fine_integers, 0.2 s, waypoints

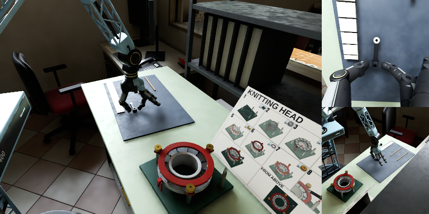R 584 346 34, 0 0 -100, 99 10 0, 32, tips 0 -29 176, 30 125 157, 0 27 178, -30 122 159. Base. Camera 476 -516 632, 23 79 -57, 96 -28 0
58359,34592,3448,21034,23287,6,3218,0,-2895,17570,3034,12472,15699,0,2653,17755,-3034,12250,15905,0,0,0

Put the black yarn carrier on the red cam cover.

58359,34608,3448,21130,23204,12,2020,0,-2102,17568,3034,12479,15723,0,2009,17757,-3034,12512,15732,-1,-3,9
